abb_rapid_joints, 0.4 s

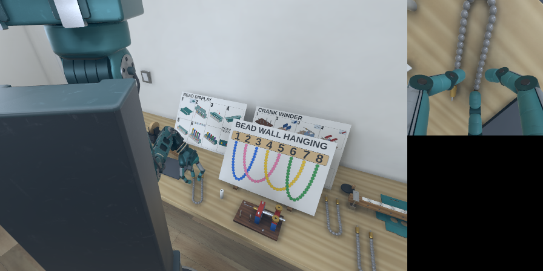R joints 9 6 82 -50 -102 -82, 353 -156 36, -12 -16 -98, 38 90 -20, 34, tips 0 -25 152, 22 13 153, -22 13 153. Torso joints 840. Base. Camera -343 -175 738, 83 -4 -56, -7 -100 -3
MoveAbsJ [9.4,6.3,82.3,-50.1,-101.8,-82.2], vmax, fine, tool0;
g_MoveTo 33.9;
Set_thumb [0.0,-25.3,152.5];
Set_index [21.9,12.6,152.8];
Set_middle [-21.8,12.6,152.8];
Set_torso [840.2];
Set_base [0.0,0.0,0.0];

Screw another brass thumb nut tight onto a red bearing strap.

MoveAbsJ [-1.1,20.9,67.1,-44.5,-107.4,-81.3], vmax, fine, tool0;
Set_thumb [0.0,-24.9,152.7];
Set_index [22.4,12.4,152.9];
Set_middle [-22.3,12.4,152.9];
Set_base [0.2,0.0,0.0];
